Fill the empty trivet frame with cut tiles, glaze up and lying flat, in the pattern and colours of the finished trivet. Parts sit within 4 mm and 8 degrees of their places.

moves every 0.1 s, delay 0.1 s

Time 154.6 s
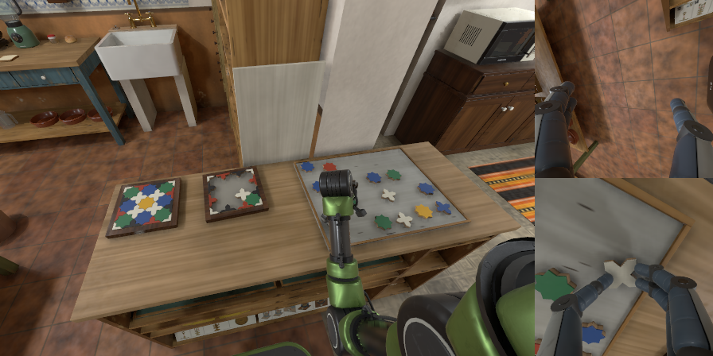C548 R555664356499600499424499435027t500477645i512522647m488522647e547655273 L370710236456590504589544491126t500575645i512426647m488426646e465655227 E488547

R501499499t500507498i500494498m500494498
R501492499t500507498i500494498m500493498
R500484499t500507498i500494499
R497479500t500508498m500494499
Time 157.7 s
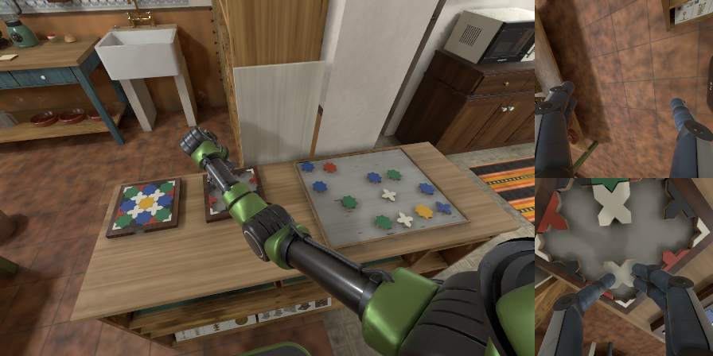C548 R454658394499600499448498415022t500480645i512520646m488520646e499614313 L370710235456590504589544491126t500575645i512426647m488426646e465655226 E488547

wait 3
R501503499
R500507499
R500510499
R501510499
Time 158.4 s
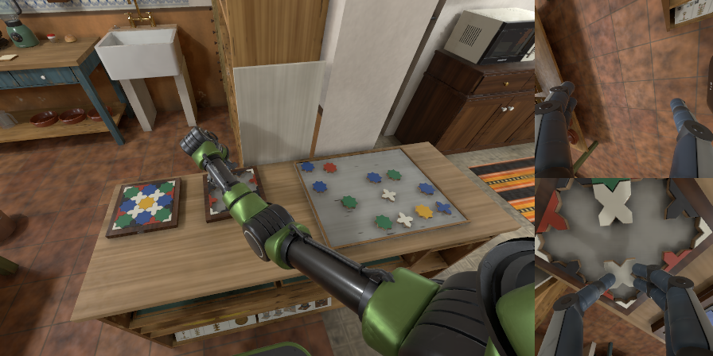C548 R454659395499600499448498415022t500480645i512520646m488520646e499614313 L370710235456590504589544491126t500575645i512426647m488426646e465655226 E488547

R501509499
R501507499
R501505499
hold
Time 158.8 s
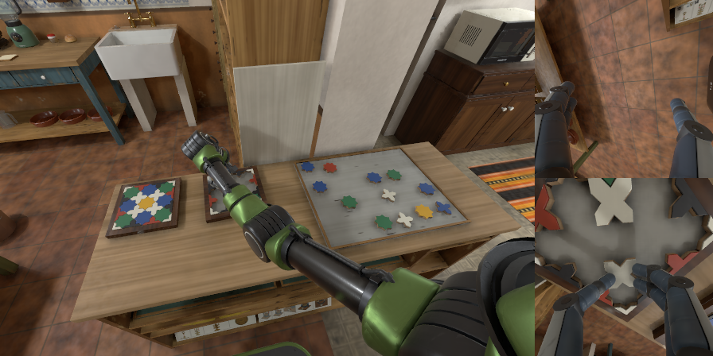C548 R454662394499600499448498415022t500480645i512520646m488520646e500615313 L370710235456590504589544491126t500575645i512426647m488426646e465655226 E488547

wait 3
Rt500509497i500493498
Rt500504499i500497499m500497499
Rt500498500i500502500m500501500
Rt500496500i500503500m500503500
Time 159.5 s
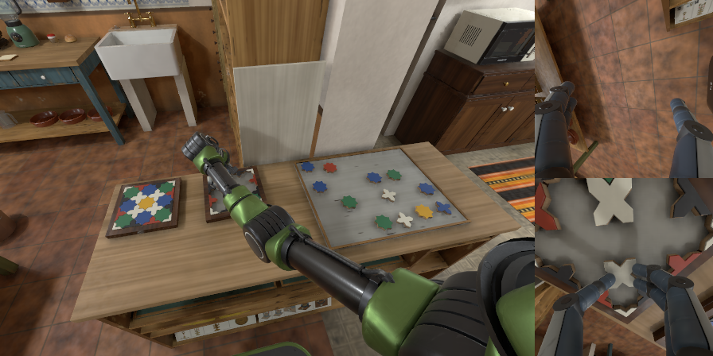C548 R454663394499600499448498415023t500480645i512520646m488520646e500615313 L370710235456590504589544491126t500575645i512426647m488426646e465655226 E488547

Rt500495501i500504500m500504500
Rt500497501i500502500m500503500
Rm500501500
R501496500
R503493499t500492500i500508500m500508500
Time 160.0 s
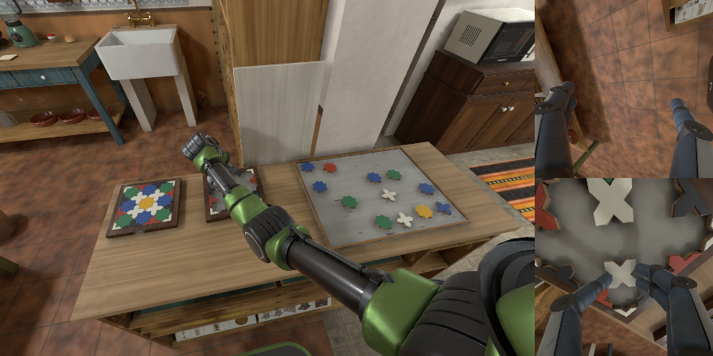C548 R454663394499600499448498415030t500475646i512523646m488523647e500615313 L370710235456590504589544491126t500575645i512426647m488426646e465655226 E488547

R505490499
R515488498500501500500i500507500
R528487498500502500500
R547488497500504500500
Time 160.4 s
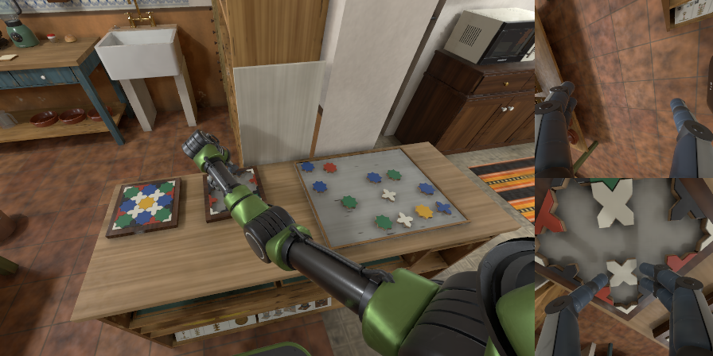C548 R456660394499600499448498415044t500468646i512530647m488530647e500616313 L370710235456590504589544491126t500575645i512426647m488426646e465655226 E488547

R566490496500506500500
R582493494499507500500
R591496493499509500500
R596499493499510500500
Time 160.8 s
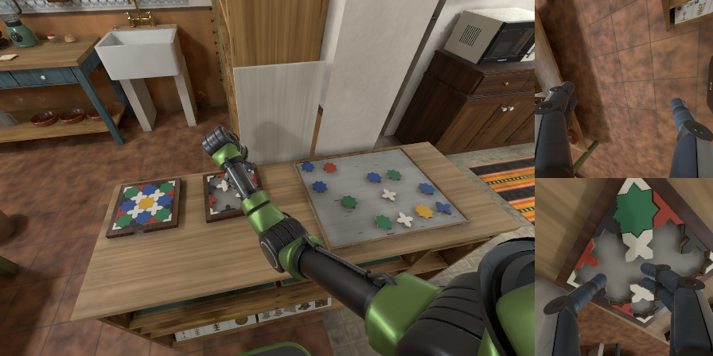C548 R474657394499600499443499418046t500467646i512531647m488531647e511626310 L370710235456590504589544491126t500575645i512426647m488426646e465655226 E488547

R597500493500511500500
R598500493500512499500
R598500493500513499500
R598500493499513499500
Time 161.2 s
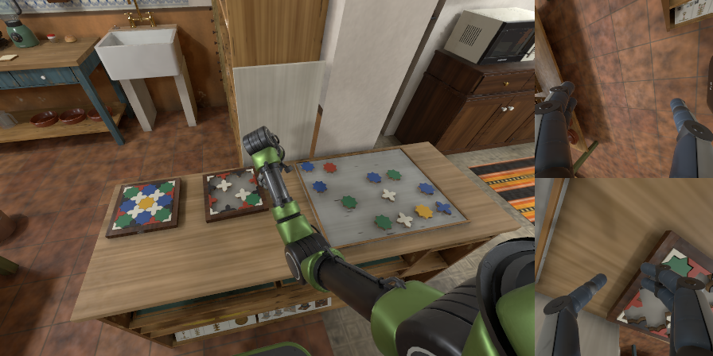C548 R506657392498600499434498425046t500467646i512531647m488531647e526637307 L370710235456590504589544491126t500575645i512426647m488426646e465655226 E488547

R598500493499514499500
R597499493500514500500
R597499493500514500500
R597499492500515499500
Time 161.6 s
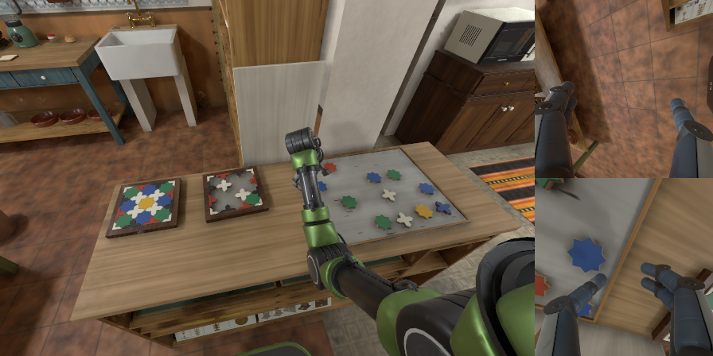C548 R538657390498600499423498437046t500467646i512531647m488531647e539641304 L370710235456590504589544491126t500575645i512426647m488426646e465655226 E488547

R597500492500515499500
R597500493500515499500
R597500493500514499500
R595500493500514499500
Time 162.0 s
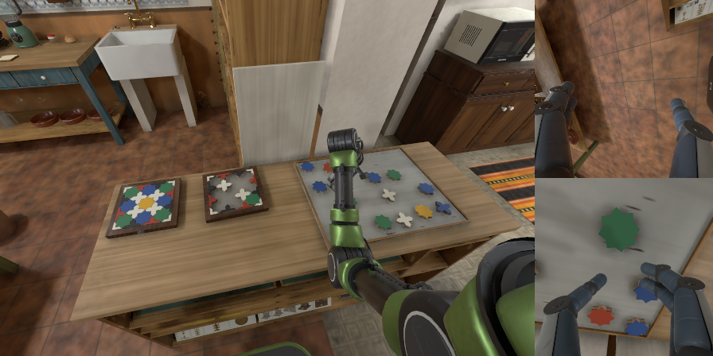C548 R570657388498600499413497451046t500467646i512531647m488531647e552642304 L370710235456590504589544491126t500575645i512426647m488426646e465655226 E488547

R592501493500513499500
R583502493500512499500
R569502494500509499500
R550502495500507499500
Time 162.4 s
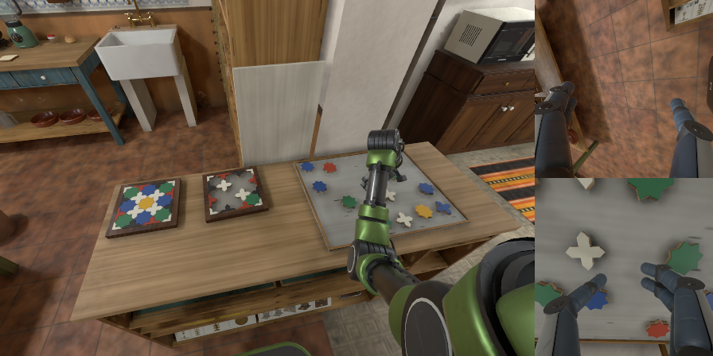C548 R601657386498600499407497464046t500467646i512531647m488531647e564639306 L370710235456590504589544491126t500575645i512426647m488426646e464655226 E488547

R531501497
R516501498
hold
R502499499
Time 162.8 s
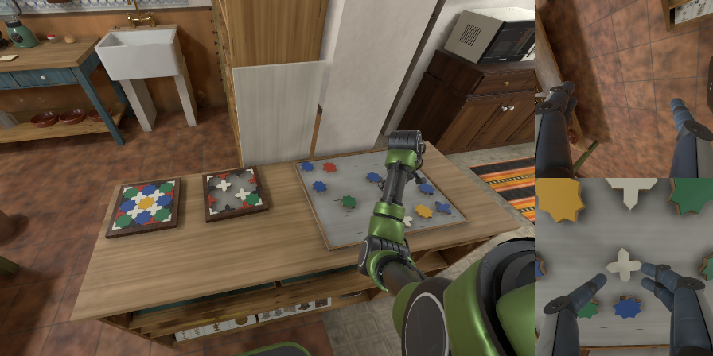C548 R614658385498600499405498470046t500467646i512531647m488531647e570637307 L370710235456590504589544491126t500575645i512426647m488426646e464655226 E488547

hold
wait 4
R498499499
hold
R498498499
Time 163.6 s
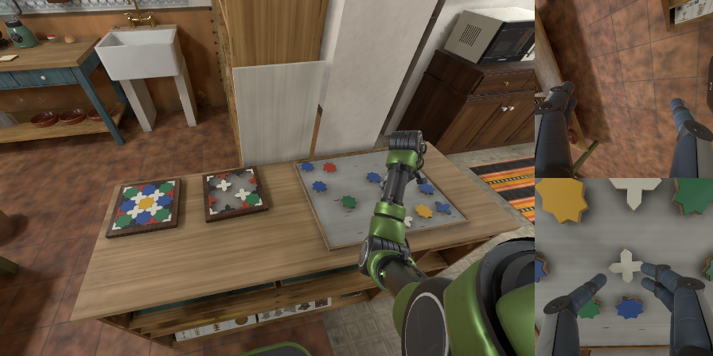C548 R615658385498600499405498470046t500467646i512531647m488531647e570637307 L370710235456590504589544491126t500575645i512426647m488426646e464655226 E488547

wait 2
R499499499
hold
R499503498
R499510497501501500500
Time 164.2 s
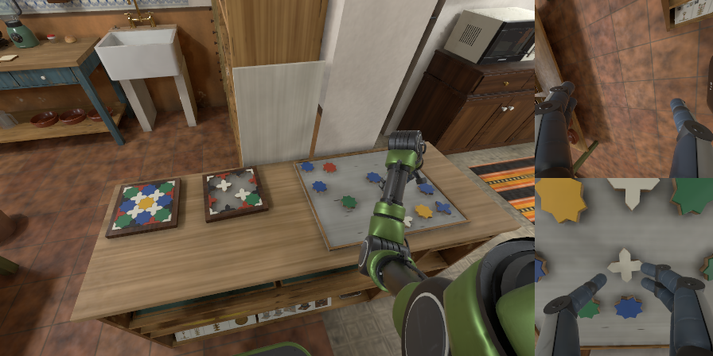C548 R615658385498600499405498470046t500467646i512531647m488531647e570637307 L370710235456590504589544491126t500575645i512426647m488426646e464655226 E488547

R499514496
R499514496
R500510497
R500506499
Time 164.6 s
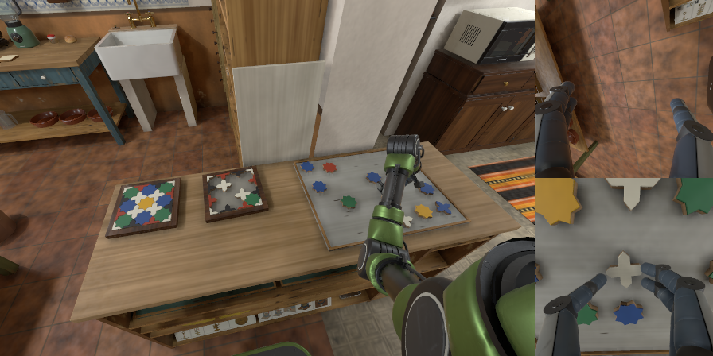C548 R614662384498600500404498471046t500467646i512531647m488531647e569639305 L370710235456590504589544491126t500575645i512426647m488426646e464655226 E488547

Rt500506500i500495500m500495500
hold
Ri500495500m500495500
Rt500507498i500495499m500495499
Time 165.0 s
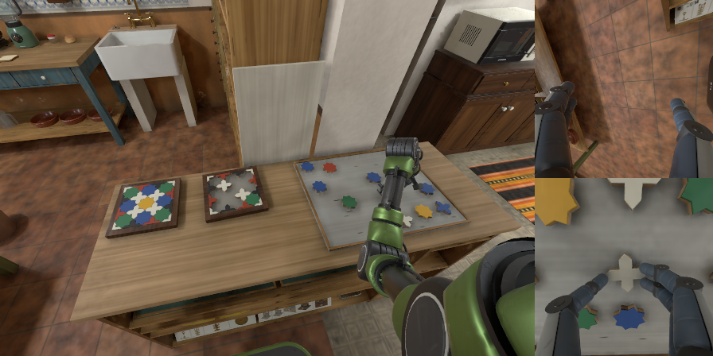C548 R615664384499600500404499471041t500470646i512529647m488529647e569639304 L370710235456590504589544491126t500575645i512426647m488426646e464655226 E488547

Rt500515495i500489497m500490497
Rt500517494i500487496m500487496
R500497499t500513496i500489497m500489497
R500488498t500511496m500490497
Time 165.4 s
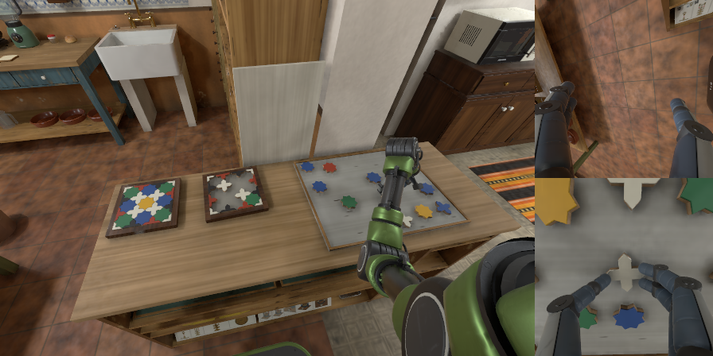C548 R615664384499600500404499471037t500474645i512528647m488528647e569639304 L370710236456590504589544491126t500575645i512426647m488426646e464655226 E488547

R498481499t500511497i500490497
R495477499500499500500t500510497m500491497
R485480499500496500500
R471484498500493501500t500511497m500491498
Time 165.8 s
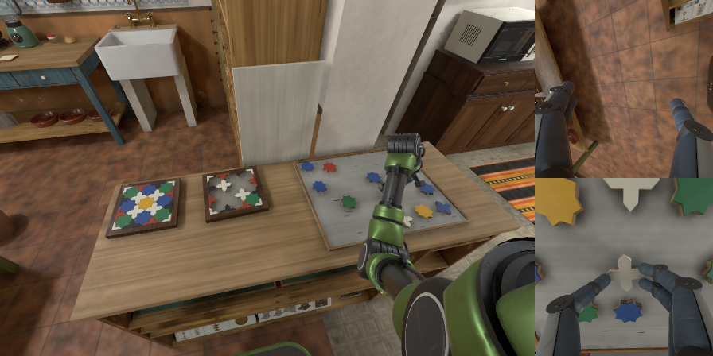C548 R614659384498600500404498471037t500473644i512528646m488527646e569638305 L370710235456590504589544491126t500575645i512426647m488426646e464655226 E488547

R453490498500488501500
R435494498500483500500
R421496498500479500500
R412498497500476500500
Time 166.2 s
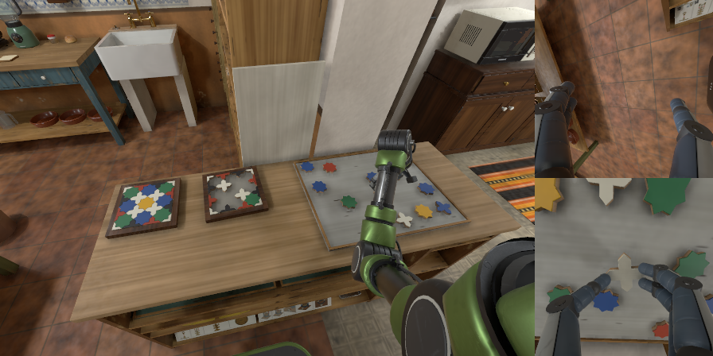C548 R601655384498600500408498460037t500473644i512528646m488527646e564640304 L370710235456590504589544491126t500575645i512426647m488426646e464655226 E488547

R409499496500474500500
R408499497500473500500
R407499497500473501500
R407499497500472501500
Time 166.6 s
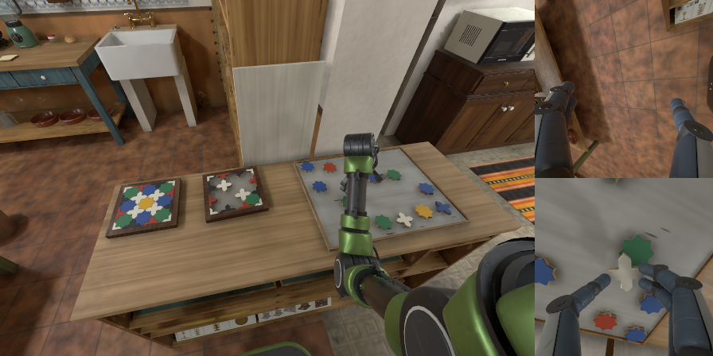C548 R572655383499600499424499435037t500473644i512528646m488527646e553645299 L370710235456590504589544491126t500575645i512426647m488426646e465655226 E488547

R407499497500472501500
R407499497500472501500
R407499497500472501500
R407499497500473501500
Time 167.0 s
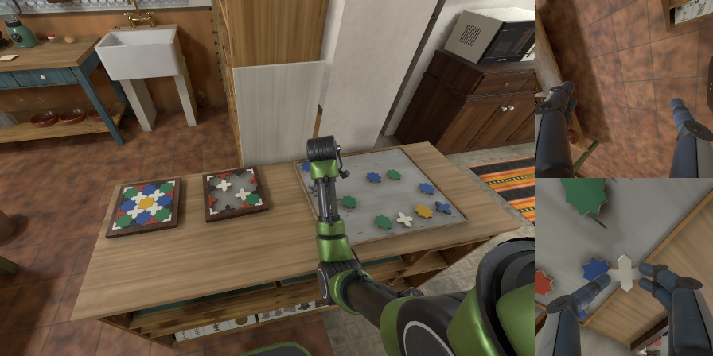C548 R541655383499600499448499415037t500473644i512528646m488527646e542646297 L370710235456590504589544491126t500575645i512426647m488426646e465655226 E488547

R407499497500473501500
R407499497500473501500
R407498497500474501500
R407499497500474501500
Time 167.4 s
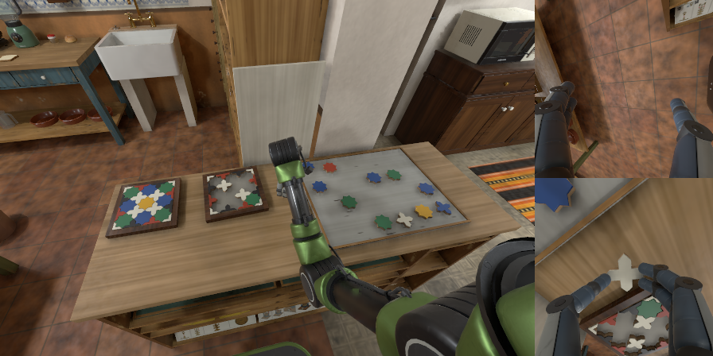C548 R510655382500600498477498403037t500473644i512528646m488527646e532644297 L370710235456590504589544491126t500575645i512426647m488426646e465655226 E488547

R408499497500475501500
R411501497501477501500
R419503497501480501500
R432504498501483501500
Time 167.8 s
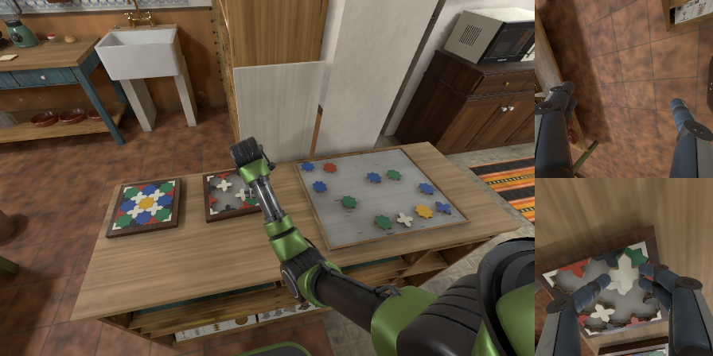C548 R479655381500600498506498400037t500473644i512528646m488527646e520639300 L370710235456590504589544491126t500575645i512426647m488426646e465655226 E488547

R450504499500488501500
R469503499500492501500
R484502500
hold
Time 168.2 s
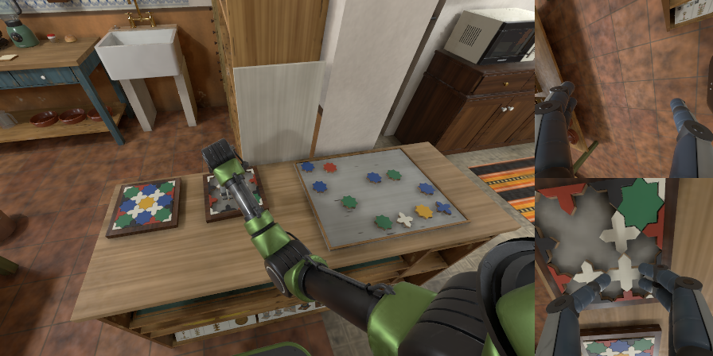C548 R460657381501600498522498402037t500473644i512528646m488527646e512634301 L370710235456590504589544491126t500575645i512426647m488426646e465655226 E488547

hold
hold
hold
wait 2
R503499499
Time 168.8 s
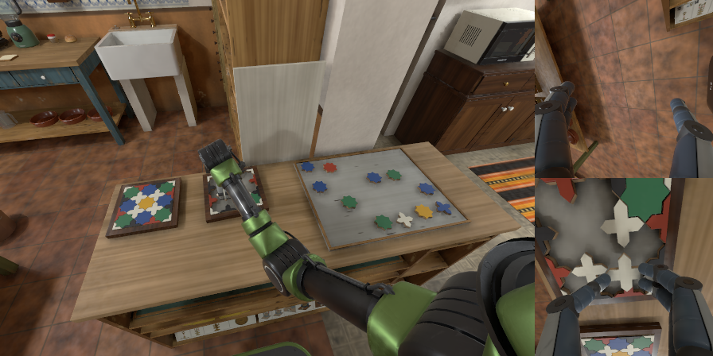C548 R458657381500600498523498403037t500473644i512528646m488527646e511634301 L370710235456590504589544491126t500575645i512426647m488426646e465655226 E488547

hold
hold
hold
hold
R501505499500499500500
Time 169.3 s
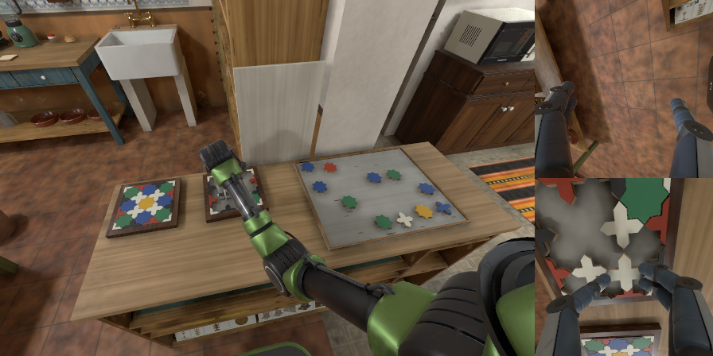C548 R458657381500600498523498403037t500473644i512528646m488527646e511634301 L370710235456590504589544491126t500575645i512426647m488426646e465655226 E488547

R500510498500498499500
R501512498
R500510498
R501507499
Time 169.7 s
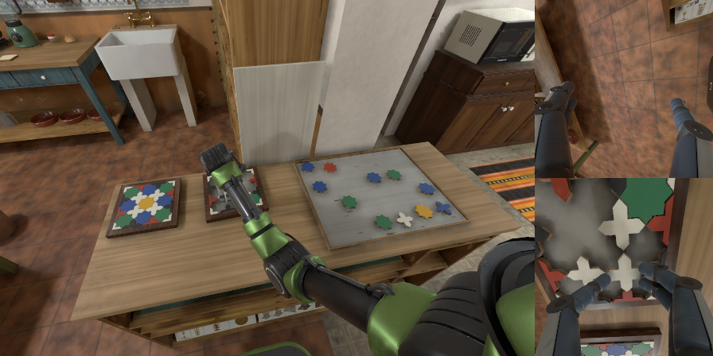C548 R458660381501600498525498403037t500473644i512528646m488527646e511635301 L370710235456590504589544491126t500575645i512426647m488426646e465655226 E488547

R501505499
R501503499
R501502499
hold
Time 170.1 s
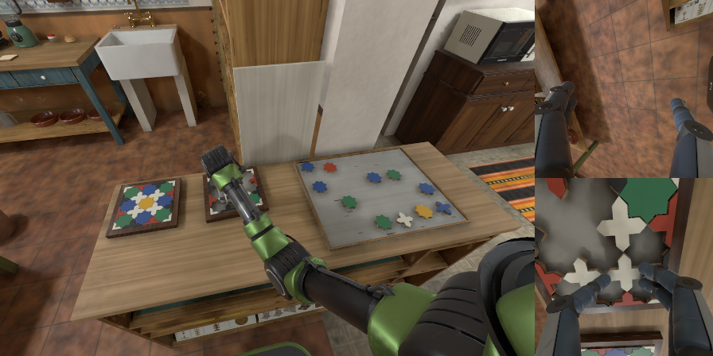C548 R458662380501600498525498403037t500473644i512528646m488527646e512635300 L370710235456590504589544491126t500575645i512426647m488426646e465655226 E488547

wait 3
Rt500508498i500493498m500493498
Rt500501500i500498499m500499499
Rt500496501i500502500m500502500
Rt500495501m500503500
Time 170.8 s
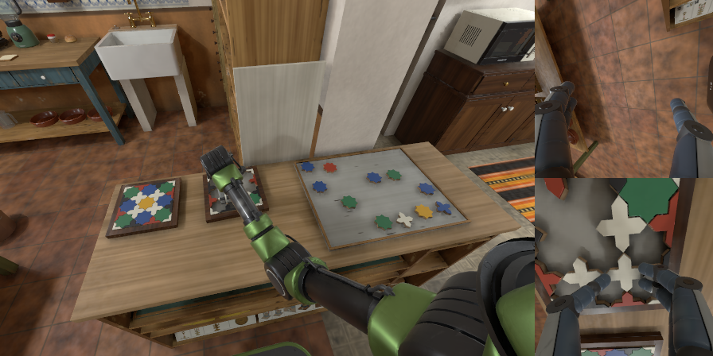C548 R458662380501600498525498403037t500473644i512528646m488527646e512636300 L370710235456590504589544491126t500575645i512426647m488426646e465655226 E488547

Ri500503501
hold
R501497500i500501500
R501495500t500499500i500501500m500502500
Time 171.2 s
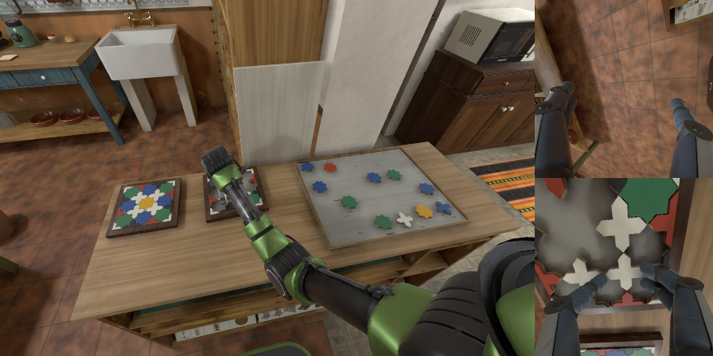C548 R458662380501600498525498403044t500469645i512530647m488530646e512636300 L370710235456590504589544491126t500575645i512426647m488426646e465655226 E488547

R503492499
R508490498500501500500
R521488496500504500500
R537488494500508500500
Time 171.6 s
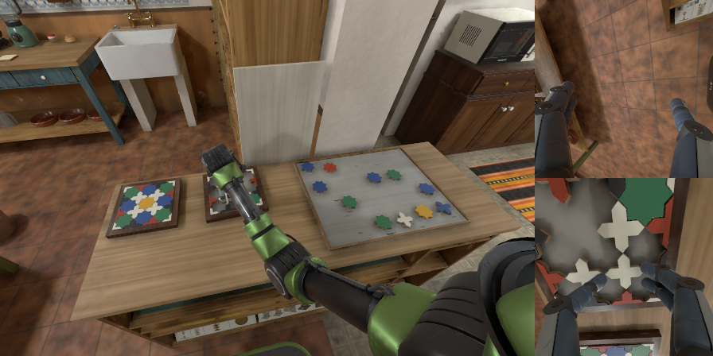C548 R460660380501600498524498403046t500468645i512531647m488531646e512635300 L370710235456590504589544491126t500575645i512426647m488426646e465655226 E488547

R557490491500513500500
R574492489500517500500
R587495487500520500500
R594497486500522500500
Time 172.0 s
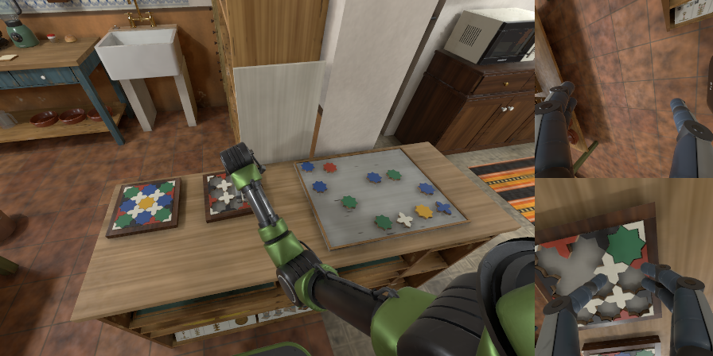C548 R478657378500600499510499400046t500468645i512531647m488531646e519640297 L370710235456590504589544491126t500575645i512426647m488426646e465655226 E488547

R597499485500525499500
R598499485500526499500
R597500485499528499500
R598500485499528499500
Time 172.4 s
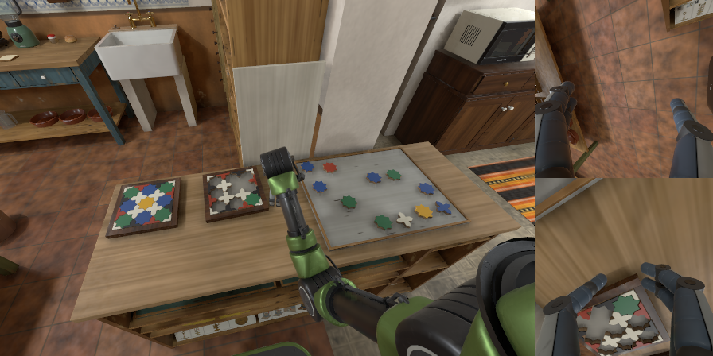C548 R510656373500600499482499402046t500468645i512531647m488531646e532648291 L370710235456590504589544491126t500575645i512426647m488426646e465655226 E488547

R598500485500529500500
R598499485500530499500
R598499485500531499500
R598500485499532499500
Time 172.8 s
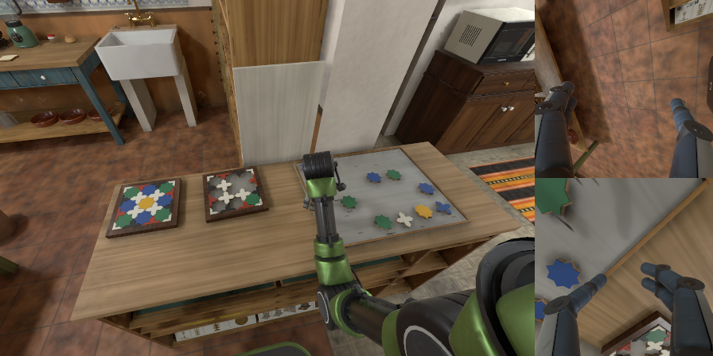C548 R542656369499600499451499413046t500468645i512531647m488531646e543651286 L370710236456590504589544491126t500575645i512426647m488426646e465655226 E488547

R598500485500532499500
R598500485500532499500
R598499485500532499500
R597499485500532499500
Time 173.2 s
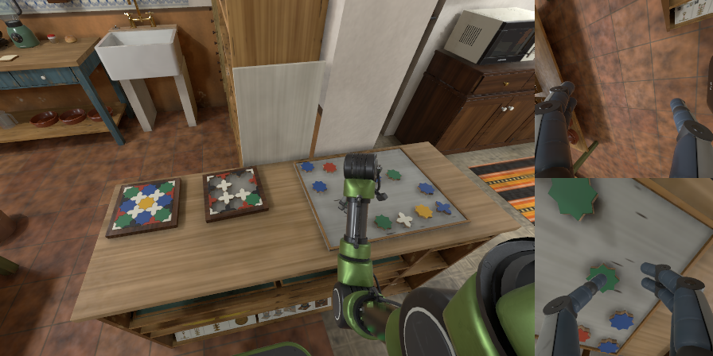C548 R574657364498600500423498436046t500468645i512531647m488531646e552652284 L370710236456590504589544491126t500575645i512426647m488426646e465655226 E488547

R595500485500531499500
R591501486500528499500
R578503488500524499500
R563503490500519499500
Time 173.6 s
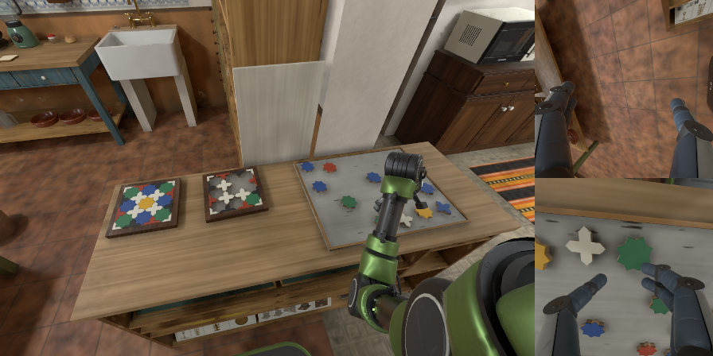C548 R605657360498600500406498466046t500468645i512531647m488531646e562650287 L370710236456590504589544491126t500575645i512426647m488426646e464655226 E488547

R542502494500512499500
R525501496500507499500
hold
hold
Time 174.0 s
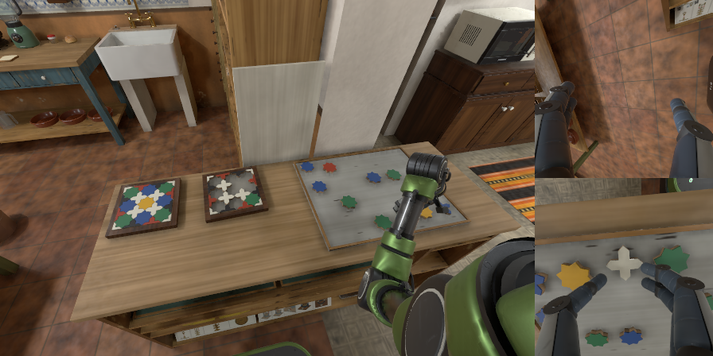C548 R618658358498600500402498480046t500468645i512531647m488531646e568648289 L370710236456590504589544491126t500575645i512426647m488426646e464655226 E488547

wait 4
R499499499
R498499499
hold
hold
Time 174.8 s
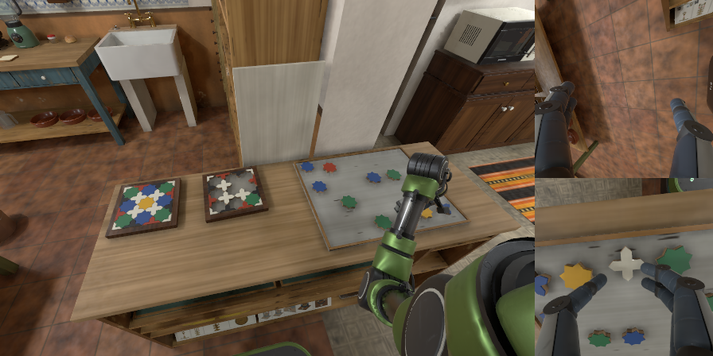C548 R619658358499600500402499480046t500468645i512531647m488531646e568648289 L370710236456590504589544491126t500575645i512426647m488426646e464655226 E488547

hold
R499502497500501500500
R498505495
R498510494500501501500
R499512496
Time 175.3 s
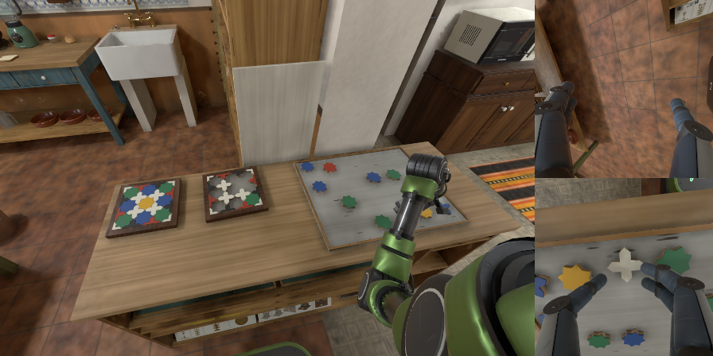C548 R618659357499600500402499481046t500468645i512531647m488531646e568648289 L370710236456590504589544491126t500575645i512426647m488426646e464655226 E488547

R499512497
R500510498
R500507499
R500504499t500504500i500496500m500496500
